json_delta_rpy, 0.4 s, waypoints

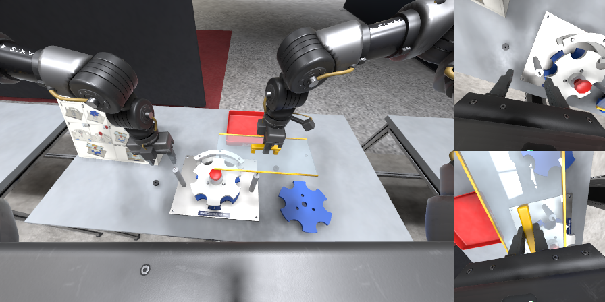R 434 -133 226, 0 1 -100, -100 8 0, 18. L 397 219 199, 0 0 -100, 6 -100 0, 64. Base. Head 0 54. Camera 123 0 639, 58 0 -81, 0 -100 0

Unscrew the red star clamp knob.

{"right": {"position": {"x": 29.2, "y": -98.0, "z": -9.0}, "rotation": {"roll": -0.2, "pitch": 0.0, "yaw": -0.3}, "grip": 0.00}, "left": {"position": {"x": -8.2, "y": -101.4, "z": -3.0}, "rotation": {"roll": -0.2, "pitch": 0.0, "yaw": -37.3}}, "base": {"forward": 0.0, "left": 0.0, "turn_left": -0.1}, "head": {"pan": 0.2, "tilt": 0.0}}
